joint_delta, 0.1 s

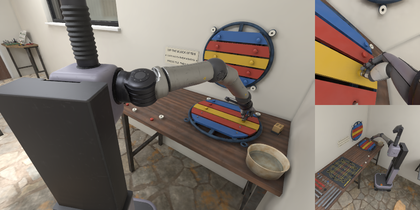R joints 109 58 -9 52 -10 -11 1, 431 -655 63, 1 -1 -100, 62 -79 2, 0, tips 11 32 104, 20 42 105, 5 40 103, -8 34 54. Torso joints 833. Base. Camera -376 -281 594, 85 14 -51, 17 -99 0

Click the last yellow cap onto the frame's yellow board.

R590486422557492502510500t502508497i499497499m500499500r500500498 T499 B500500500
